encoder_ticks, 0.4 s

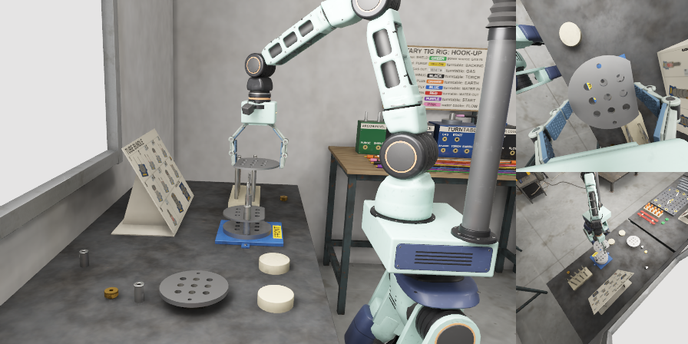R joints 37 13 3 108 -1 59 -117, 383 -242 1080, -1 1 -100, 99 -12 -1, 126. Torso joints 398. Base. Camera 372 1029 1360, 1 -97 -23, -100 -2 4
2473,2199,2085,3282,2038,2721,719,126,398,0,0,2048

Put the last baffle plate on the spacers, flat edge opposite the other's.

2511,2260,2098,3232,2028,2701,627,117,398,0,0,2048
